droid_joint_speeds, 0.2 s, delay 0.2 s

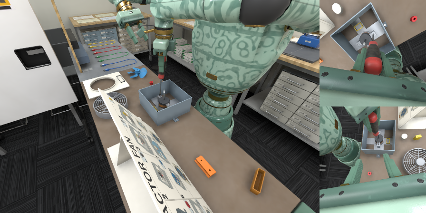R joints 90 87 -75 122 -79 89 -86, 356 -275 278, -4 64 -76, 100 5 -1, 50. L joints 107 -8 -98 90 -110 96 10, 365 -122 201, 1 -2 -100, -85 -53 0, 29. Torso joints 325. Base. Camera 759 293 491, -50 -55 -67, -74 68 -1

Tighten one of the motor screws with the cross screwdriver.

[0.00, 0.00, 0.00, 0.01, 0.00, 0.00, 0.01, 0.55, 0.12, -0.03, -0.13, -0.09, 0.23, -0.16, -2.23, 0.82, 0.000, 0.000, 0.000, 0.00]
